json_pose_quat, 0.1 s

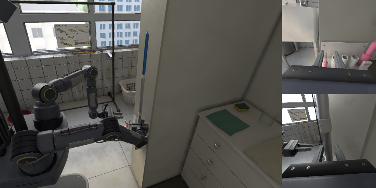R 635 162 838, 20 97 -14, 98 -20 0, 34. L 535 341 746, 96 5 -26, 5 -100 0, 32. Base. Camera 344 -795 1715, 24 80 -55, 97 -24 7
{"right": {"position": [0.635, 0.162, 0.838], "rotation": [0.413, -0.587, -0.476, -0.508], "gripper": 0.034}, "left": {"position": [0.535, 0.341, 0.746], "rotation": [0.016, -0.793, -0.022, -0.609], "gripper": 0.032}, "base": [0.000, 0.000, 0.000]}

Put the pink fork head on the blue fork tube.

{"right": {"rotation": [0.414, -0.587, -0.476, -0.508]}, "left": {"position": [0.533, 0.342, 0.697], "rotation": [0.034, -0.810, -0.046, -0.583]}}
